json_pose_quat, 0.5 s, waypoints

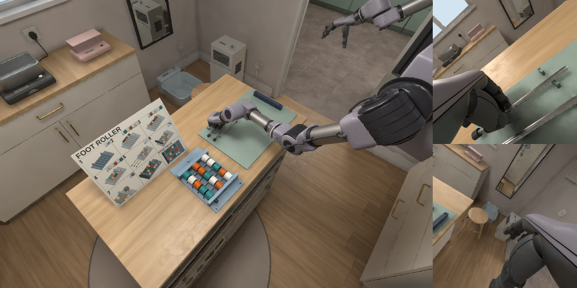R 487 -386 1201, 0 0 -100, 100 0 0, 96, tips 15 -12 123, 26 105 124, 5 106 125, -16 106 122, -40 102 103. L 628 236 878, 0 0 -100, -99 -17 0, 2, tips 15 -38 124, 21 -54 125, 5 -55 125, -11 -40 60, -27 -38 55. Base. Camera 11 747 1837, 45 -37 -81, -63 -78 0
{"right": {"position": [0.487, -0.386, 1.201], "rotation": [0.000, 0.707, 0.707, 0.000], "gripper": 0.096, "thumb": [0.015, -0.012, 0.123], "index": [0.026, 0.105, 0.124], "middle": [0.005, 0.106, 0.125], "ring": [-0.016, 0.106, 0.122], "little": [-0.040, 0.102, 0.103]}, "left": {"position": [0.628, 0.236, 0.878], "rotation": [0.001, -0.763, 0.646, 0.001], "gripper": 0.002, "thumb": [0.015, -0.038, 0.124], "index": [0.021, -0.054, 0.125], "middle": [0.005, -0.055, 0.125], "ring": [-0.011, -0.040, 0.060], "little": [-0.027, -0.038, 0.055]}, "base": [0.000, 0.000, 0.000]}

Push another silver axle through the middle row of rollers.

{"right": {"position": [0.487, -0.386, 1.200], "rotation": [-0.001, 0.707, 0.707, 0.000]}, "left": {"position": [0.628, 0.236, 0.896], "rotation": [0.001, -0.765, 0.644, -0.005], "gripper": 0.000, "thumb": [0.016, -0.044, 0.122], "index": [0.021, -0.050, 0.124], "middle": [0.005, -0.051, 0.124], "ring": [-0.011, -0.041, 0.058], "little": [-0.027, -0.038, 0.053]}}
